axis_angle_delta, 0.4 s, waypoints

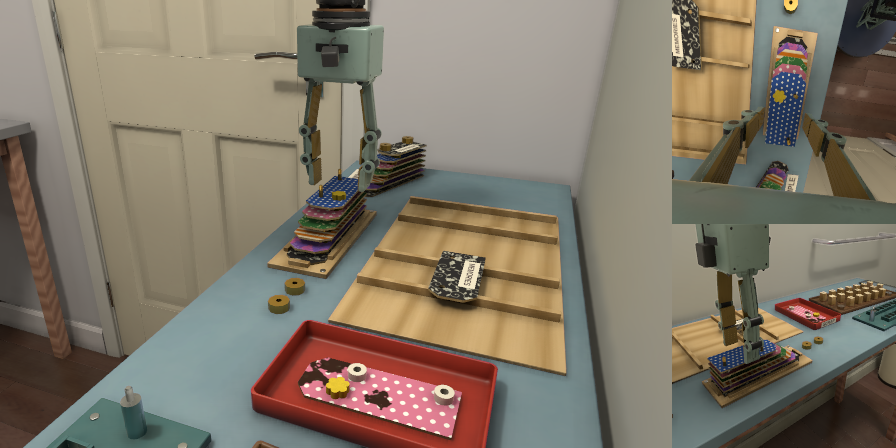R 515 584 1019, 0 0 -100, -100 0 0, 78. Camera 808 -215 1302, -32 86 -41, 94 35 1

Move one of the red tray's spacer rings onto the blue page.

position: 1.1 -2.8 2.8; rotation: 0.19 -0.32 -0.93 0.5; gripper: 3.4
